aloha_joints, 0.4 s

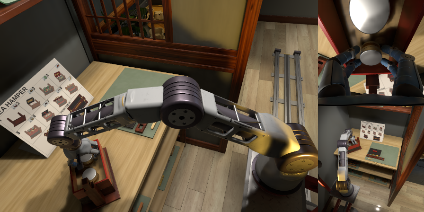R joints -20 51 61 -13 64 -19, 1021 205 113, 16 -15 -98, 72 69 1, 49, tips 19 -32 146, 18 32 147, -18 33 147, -18 -33 146. Torso joints 338. Base. Camera 514 485 856, 31 -61 -72, -93 -36 -10
[-0.346, 0.883, 1.058, -0.222, 1.110, -0.325, 0.39, 0.019, -0.032, 0.146, 0.018, 0.032, 0.147, -0.018, 0.033, 0.147, -0.018, -0.033, 0.146, 0.338, 0.000, 0.000, 0.000]

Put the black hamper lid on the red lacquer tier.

[-0.355, 0.828, 0.997, -0.201, 1.219, -0.293, 0.39, 0.019, -0.033, 0.146, 0.018, 0.033, 0.147, -0.018, 0.033, 0.147, -0.018, -0.033, 0.146, 0.338, 0.000, 0.000, 0.000]
